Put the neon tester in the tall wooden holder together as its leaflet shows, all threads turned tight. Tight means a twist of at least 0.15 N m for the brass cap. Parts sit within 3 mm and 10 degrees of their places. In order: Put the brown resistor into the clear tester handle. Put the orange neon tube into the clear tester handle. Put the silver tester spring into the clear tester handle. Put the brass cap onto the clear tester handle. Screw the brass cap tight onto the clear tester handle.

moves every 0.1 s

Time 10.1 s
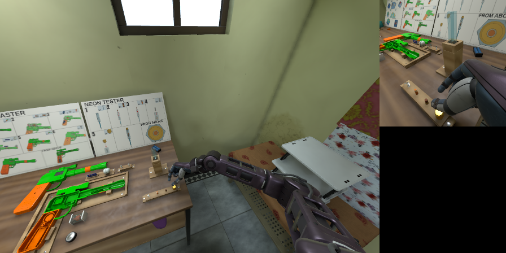C537 R481630318447571453434500575006t513526605i513552605m506537563r491534556l482532550e578600289

hold
hold
hold
R494504493
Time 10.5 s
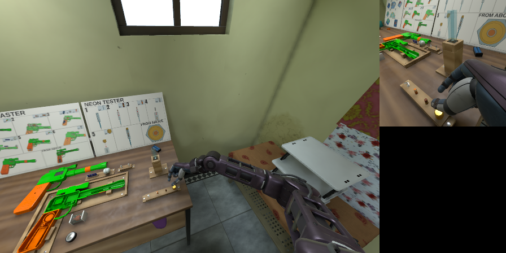C537 R481630318447571453434500575006t513526605i513552605m506537563r491534556l482532550e578600289

R488508488
R486513486
R488514489
R492512493
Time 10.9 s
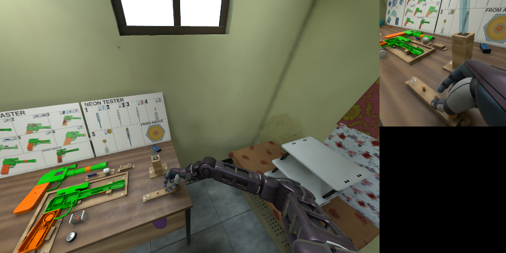C537 R476635314447571453434500575006t513526605i513552605m506537563r491534556l482532550e576603288

R495509495
hold
hold
R499500500
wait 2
Rt500506500i501495500
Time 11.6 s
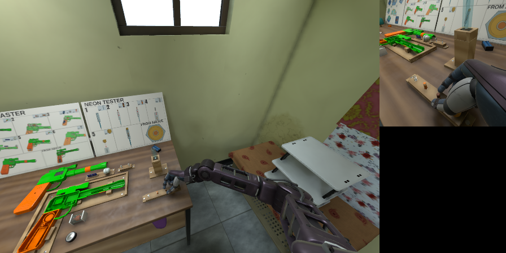C537 R476637313447571453434500575006t513526605i513552605m506537563r491534556l482532550e575604288

hold
Rt500506500i501495500
Rt500506500i500495500
Rt500504500
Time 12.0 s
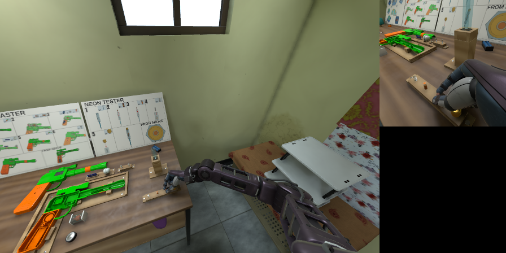C537 R476637313447571453434500575000t513532605i514548606m506537563r491534556l482532550e575604288

Rt500505498i500495498m500500498r500500499l500501499
Rm500500497r500500497l501500498
Rt500509498i501492498
Rm500500497l500500498
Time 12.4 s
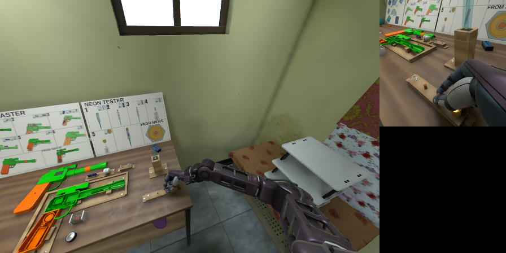C537 R476637313447571453434500575000t512533605i513547606m506537560r491534553l482533548e575604288

Rt501508498r500501498
hold
R499500499m500500499l500501499
R499496499
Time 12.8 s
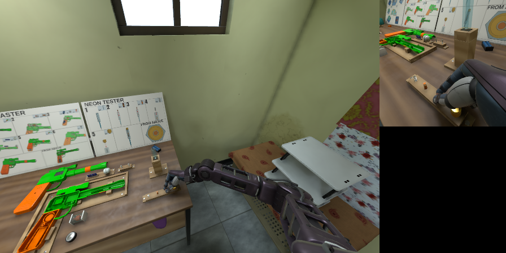C537 R476637313447571453434500575000t513533605i513547606m506537558r491535552l482533547e575604288

R499490499e503493504
R499476500
R499463500
R498452500
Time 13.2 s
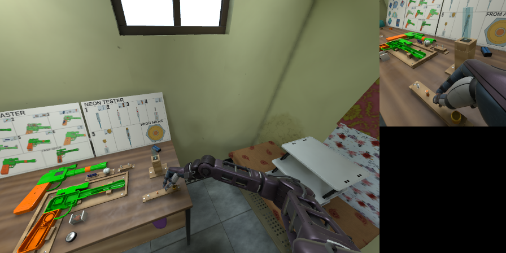C537 R476629313447571453434500575000t512533605i513547606m506537558r491535551l482534547e576600290

R497446501
R496444504
R496444509
R494447516
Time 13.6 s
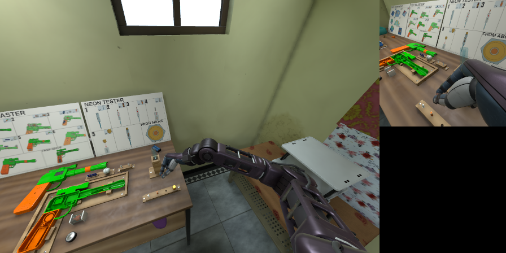C537 R475608315447571454434500575000t512533605i513547606m506537558r491535551l482534547e575592296

R493451524
R490464535
R487476543
R486490547
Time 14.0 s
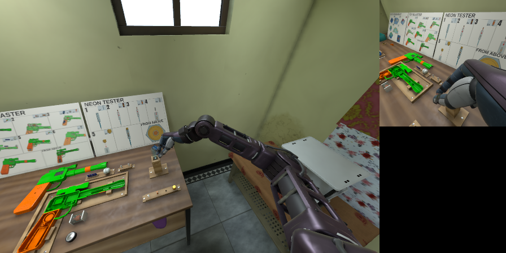C537 R471594327447571453434500575000t512533605i513547606m506537558r491535551l482534547e568585303

R487498544
R489503536500500500500
R492503526
R495503513
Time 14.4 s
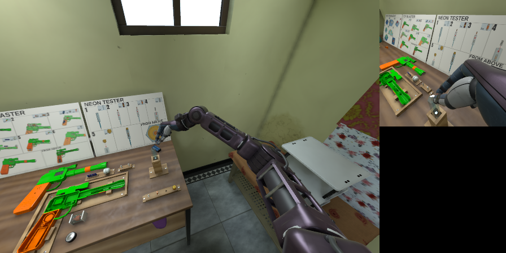C537 R468593342448570452433501574000t512533605i513547606m506537558r491535551l482534547e558583307

R498501504
hold
hold
hold
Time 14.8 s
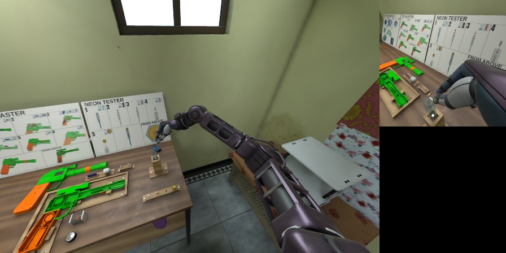C537 R467594343447571453433500575000t512533605i513547606m506537558r491535551l482534547e557583307

R493502493
R487504488e499500500
R485506487
R489507490
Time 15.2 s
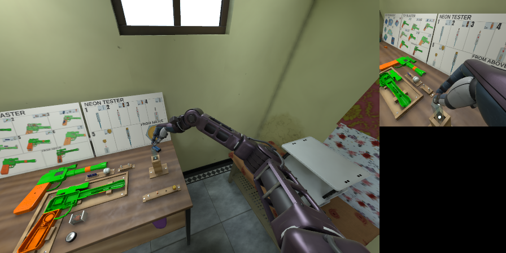C537 R463595340447571453433500575000t512533605i513547606m506537558r491535551l482534547e556583308

R494507494
R498506497
R499505499t500507498i501491497
R499505499
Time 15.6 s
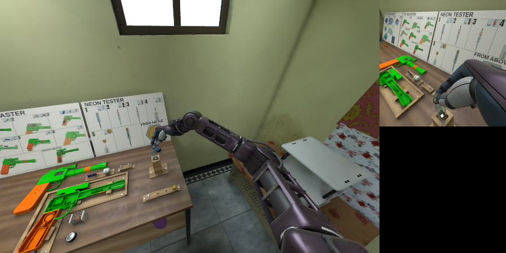C537 R462598339447571453433500575000t512533605i513547606m506537558r491535551l482534547e556584307

R499504499
R500504499
hold
hold
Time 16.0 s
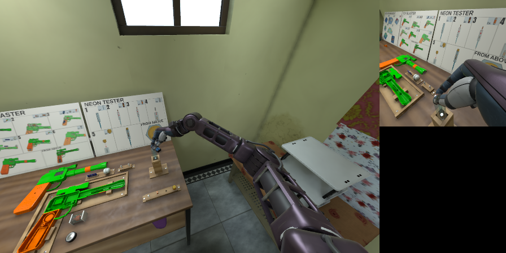C537 R463599339447571453433500575000t512532605i513546606m506537558r491535551l482534547e556585307

R499500499
hold
hold
Rt501504499i501496499
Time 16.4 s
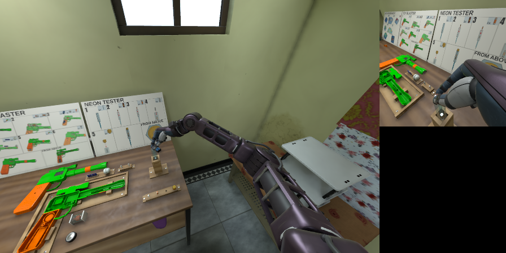C537 R462599339447571453433500575000t512532605i513546606m506537558r491535551l482534547e556585307

Rt499500500i500499500
Rt500498500i500502500
Rt500496500i500504500
Rt500491499i499510499m500500501r500500501l500500501
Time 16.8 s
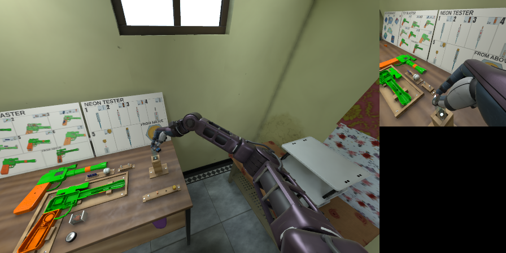C537 R462599339447571453433500575001t512529606i514547607m506537558r491535551l482534547e556585307

Ri498512499m500500503r500499502l500499502
Rt500496499i499505498m500500504r500499503
Rt500500499i500500499m500500502l501499502
R499496499500501500500t500502500i500497500m500500501r500500502
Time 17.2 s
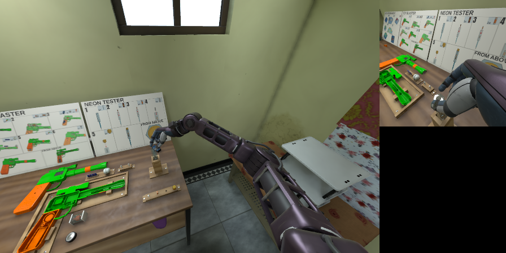C537 R462599339447571453433500575009t512524604i513555605m506537561r492534554l482533549e556585307

R499491499i500498500m500500501
R503487490500502501500r500500501l500500501
R509485475i500499500
R514489460500502501500
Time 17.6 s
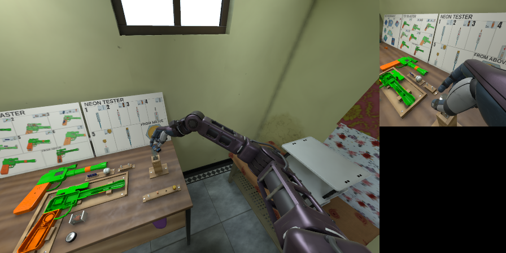C537 R465595333446570454435500576007t512526605i513553605m506537562r492534555l482533550e559584306

R518496450
R518511451499501500500
R517527457499501500500
R513542469499501500500
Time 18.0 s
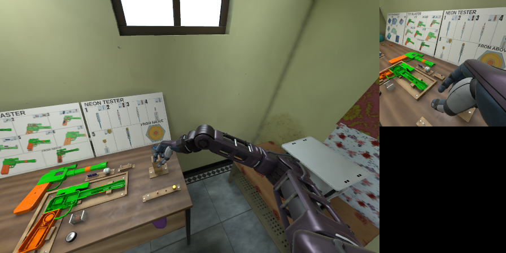C537 R471600317444570455437499578007t512526605i513553605m506537562r492534555l482533550e571588300

R510552479499501501500
R506555489499501501500
R502554498499501501500e504521484
R499547503499502500500e499516490
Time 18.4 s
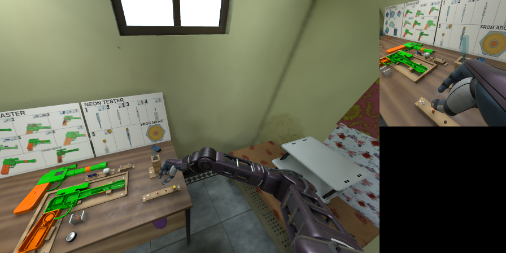C537 R473620314443568455438500579007t512526605i513553605m506537562r492534555l482533550e576597292

R498537504
R498523502500502500500
R499511501
hold
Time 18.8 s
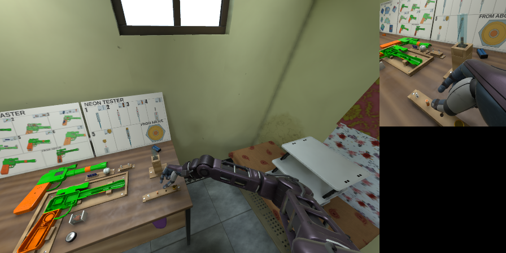C537 R473628315442568456440500580007t512526605i513553605m506537562r492534555l482533550e575601290

hold
hold
R492506494500499500500
R485513489
R483517487
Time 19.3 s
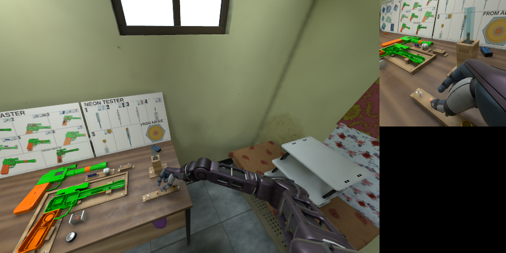C537 R470631312442568455439500579007t512526605i513553605m506537562r492534555l482533550e573603290

R487516490
R492513494
R496509496
R498505498
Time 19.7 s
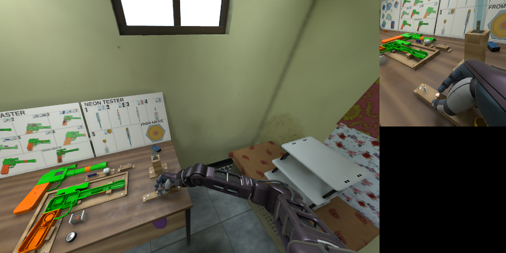C537 R467636310442568455439500579007t512526605i513553605m506537562r492534555l482533550e570607289

hold
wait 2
R499499499t501506500i501495500
hold
Rt500506500i500494500
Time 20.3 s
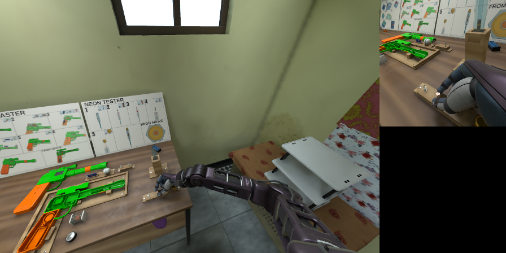C537 R467636310442568455439500579001t513529605i513550606m506537562r492534555l482533550e570607289

Rt500505500i501494500
Rt500505500i501494500
Rt500504498i501496498
Rt500505498i500495498m500500498r500500498l501501498
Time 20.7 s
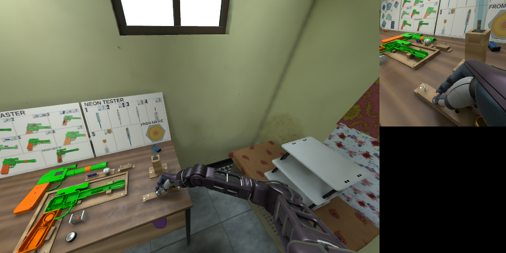C537 R467636310442568455439500579000t513531605i514546606m506537562r492534555l482533550e570607289

Ri500496498m500500497l501500498
Rt501506498i500498498r500500497
Ri500498498m500500498l500500498
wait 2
Rm500500499r500501499l500501499
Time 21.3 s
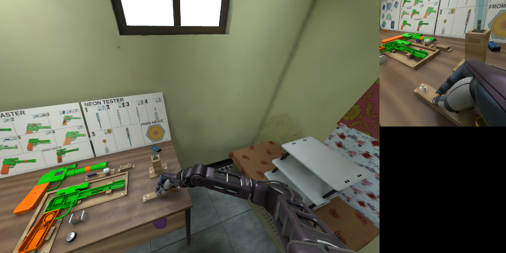C537 R467636310442568455439500579000t512531605i514545606m506537558r492535552l482534546e570607289

hold
hold
R500501499
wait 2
R499496499
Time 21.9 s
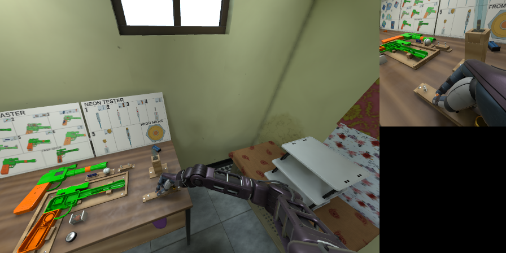C537 R467636310442568456439500579000t513531605i514545606m506537558r492535551l482534546e570607289

R499490499
R499476499
R500463500
R500451501
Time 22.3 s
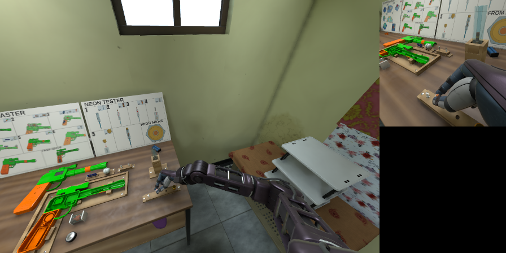C537 R467629310442568456439500579000t512530605i514545606m506537558r492535551l482534546e571604290

R500446503t502506498i500499498
R501443507
R501445511
R501447519
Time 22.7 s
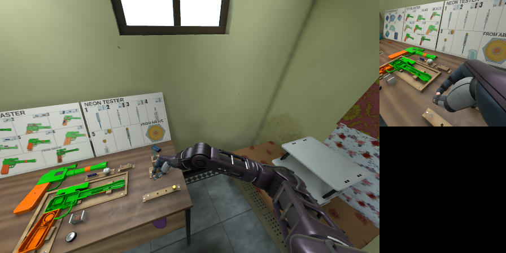C537 R468608313442568456439500579000t513532604i513547605m506537558r492535551l482534546e571596297

R501453527i501495499
R500464538
R499477546
R497491549
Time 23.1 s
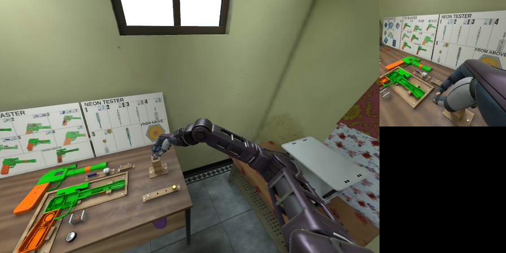C537 R468594326442568455439500579000t514532604i514547606m506537558r492535551l482534546e567587303

R497499546
R497503536e484493508
R497502526
R498501514
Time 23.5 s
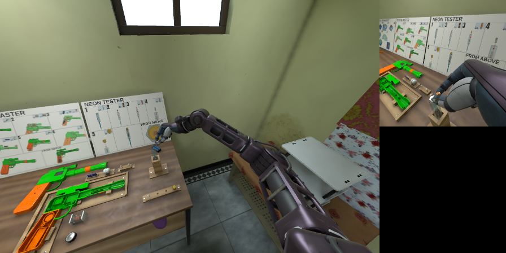C537 R468594341442568455439500579000t514532604i514547606m506537558r492535551l482534546e560584306

R499501505
hold
hold
hold
R492502493
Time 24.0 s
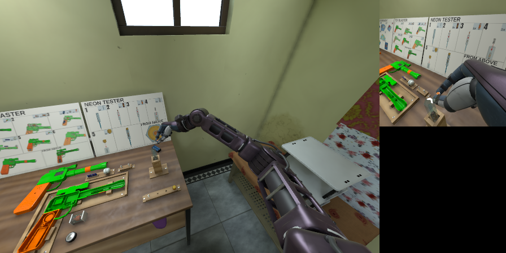C537 R467594343442568455439500579000t514532604i514547606m506537558r492535551l482534546e560584306

R486503488
R484506486
R489507490
R494507495
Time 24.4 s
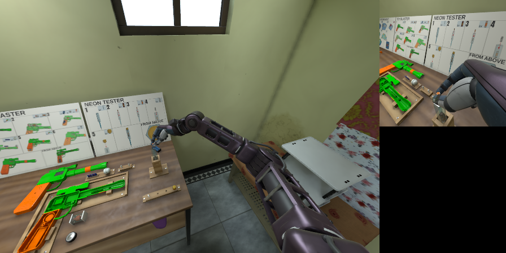C537 R463596339442568456439500579000t514532604i514547606m506537558r492535551l482534546e558586306

R497506498
R499505499
R499504499
R499504499
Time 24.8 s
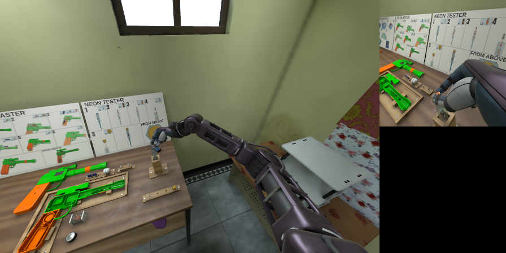C537 R462598339442568455439500579000t514532604i514547606m506537558r492535551l482534546e558587306

R499504499
hold
hold
hold
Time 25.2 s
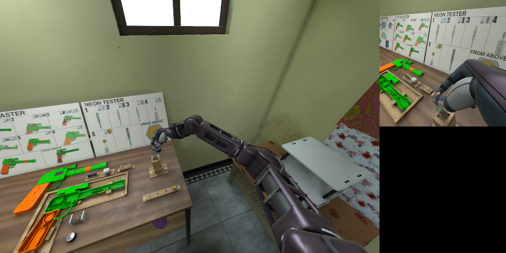C537 R462599339442568455439500579000t514532604i514547606m506537558r492535551l482534546e557587306

Rt500503500i500496499
Rt500501500i500499500
Rt500499500i500501500
Rt500497500i500503500
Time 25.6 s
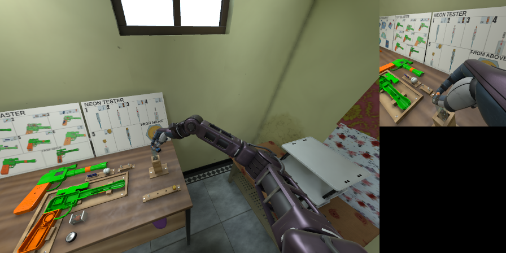C537 R462599339442568455439500579000t513531605i514548606m506537558r492535551l482534546e557587306

Rt500495500i500505500
hold
Rm500500502r500500502l500500501
Rm500499503r500499502l500499502
Rr500499503l500499502
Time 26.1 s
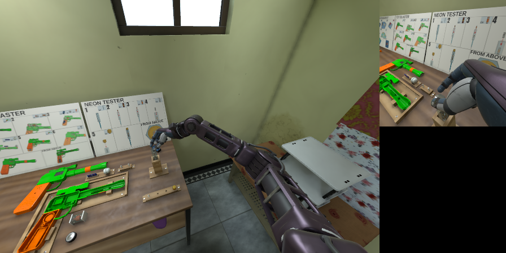C537 R462599339442568455439500579005t513527605i513553606m506536560r492534553l482533548e558587306

Rt499499500i499500499m500500502r500500502l501499502
R499499499m500500502r500500502l500500501
R499494499l500500501
R500489496l500500501
R503485481500501500500
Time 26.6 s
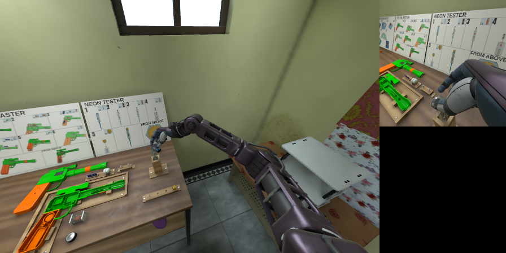C537 R462597338442568455439500579006t512526605i513553605m506536562r492534555l482533549e558587306

R507485465
R510492451500501500500
R510503446499501500500
R506521449499501500500
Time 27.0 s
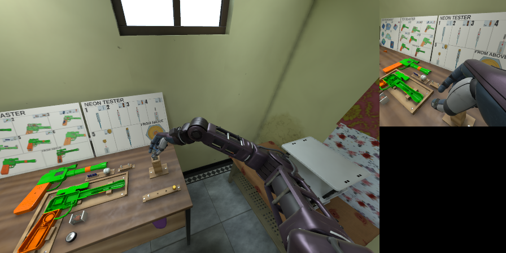C537 R466594323441568457441500581006t512526605i513553605m506536562r492534555l482533550e566587303

R502536457499501500500
R499548470
R497554481500501500500
R496556492e502526483
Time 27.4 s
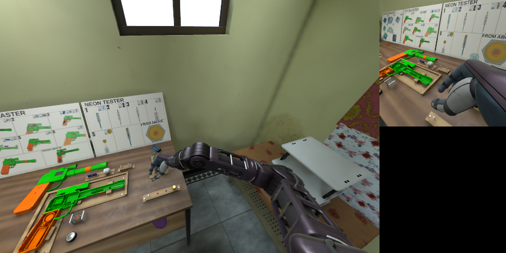C537 R466611311440568457442500581006t512526605i513553605m506536562r492534555l482533550e570598296

R496553500500501500500e500521486
R497542504
R498531504500501500500
R499517502
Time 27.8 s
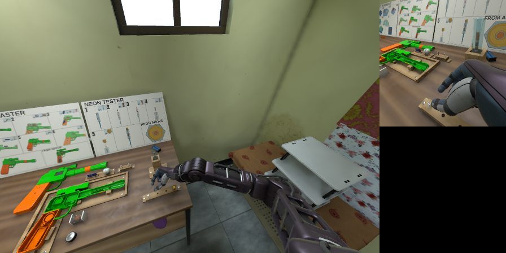C537 R465627311440567457443500582006t512526605i513553605m506536562r492534555l482533550e569604291

R500507500500501500500
hold
hold
R499499500
hold
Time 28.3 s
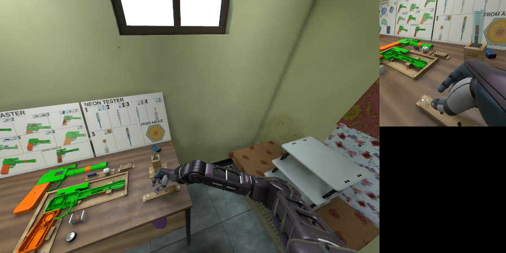C537 R465629311439567458443500582006t512526605i513553605m506536562r492534555l482533550e569605291

hold
R499499500
hold
R499499500
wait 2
R491507494500500501500
R484514489
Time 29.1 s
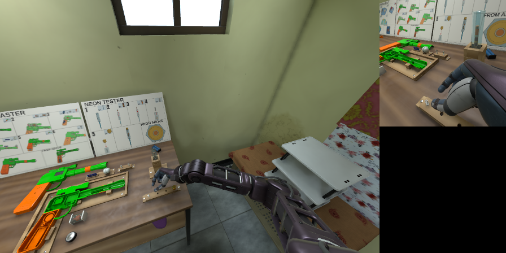C537 R464629311439567458443500582006t512526605i513553605m506536562r492534555l482533550e569605291

R482517487
R486516490
R491512494
R495509496
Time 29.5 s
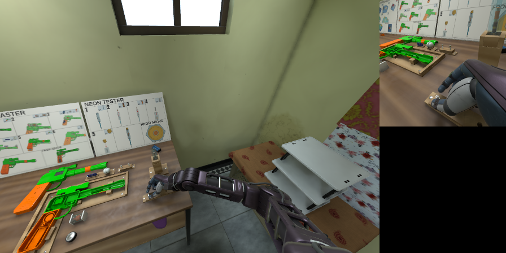C537 R459635308439567458443500582006t512526605i513553605m506536562r492534555l482533550e564611289

hold
R499502499
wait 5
R500500499
hold
hold
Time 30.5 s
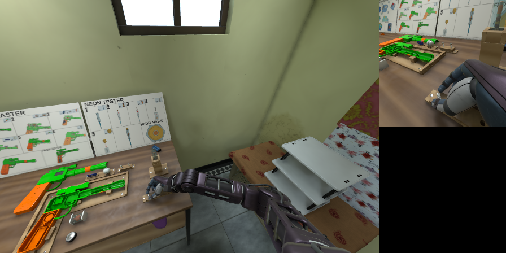C537 R459637307439567458443500582006t512526605i513553605m506536562r492534555l482533550e564611288

hold
Rt500505500i500496500
hold
Rt500505500i500496500
Rt500501500i500496500
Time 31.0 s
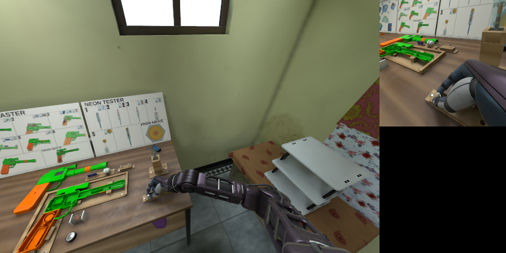C537 R459637307439567458443500582000t513530605i513549605m506536562r492534555l482533550e564611288

Rt500499500i501496501
Ri501495500
Rt500501499i501495499
Rt501507498i501494497m499500499r500500499l500500499
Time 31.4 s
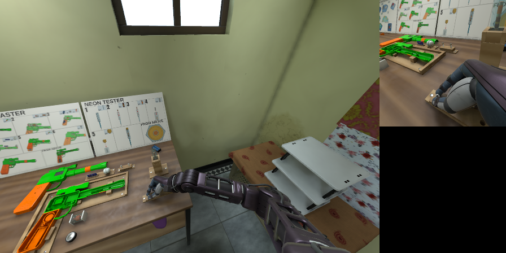C537 R459637307439567458443500582000t513529605i514545606m506536562r492534555l482533550e564611288

Ri500496498m500500498r500500498l500500498
Rm500500497
R499500499t500506499r500500498l501501498
Rt500505499m500500498r500500498
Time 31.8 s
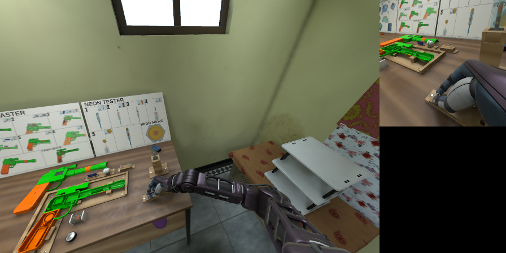C537 R459637307439567458443500582000t513531604i514546605m506536559r492534553l482533547e564611288

Rm500500498
hold
R499496499
R500490499
R500475500r500501499l500500499
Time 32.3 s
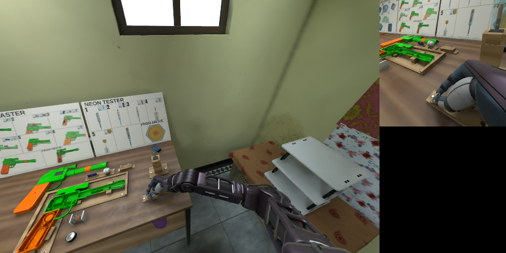C537 R459635307439567458443500582000t513531605i514546605m506536558r492534552l482534547e564611288

R501461501
R502449502
R504444504e503474520
R506442509e504469522
